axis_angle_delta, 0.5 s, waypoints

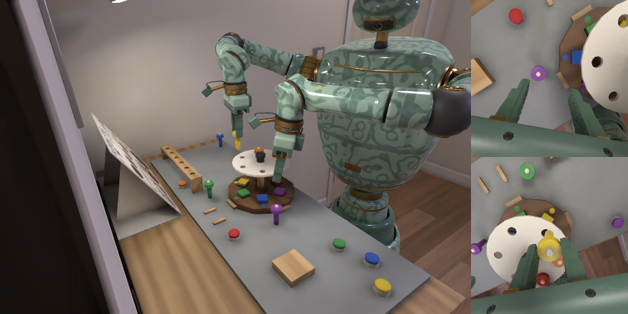R 461 -245 224, 0 -1 -100, -43 -90 1, 30. L 506 -41 176, 8 -14 -99, -83 -56 1, 54. Base. Camera 1019 376 550, -59 -67 -45, -73 68 -5

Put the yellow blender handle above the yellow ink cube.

right position: -0.4 1.2 -1.3; rotation: 0.98 0.20 0.00 0.4; gripper: 2.0
left position: 1.3 1.6 -6.1; rotation: 0.57 0.06 0.82 2.3
base: 0.0 0.0 0.0
